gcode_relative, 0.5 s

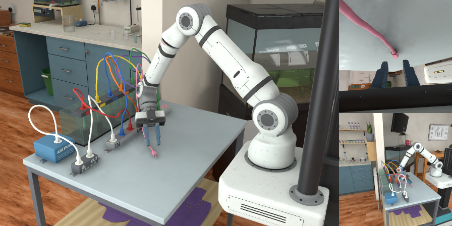R 527 51 43, -51 57 -65, -75 -66 1, 29. Camera -60 984 671, 44 -79 -42, -87 -50 2

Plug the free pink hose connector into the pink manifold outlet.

G91 G1 X-8.3 Y10.4 Z-22.9 A0.3 B-0.2 C0.0 S28.6
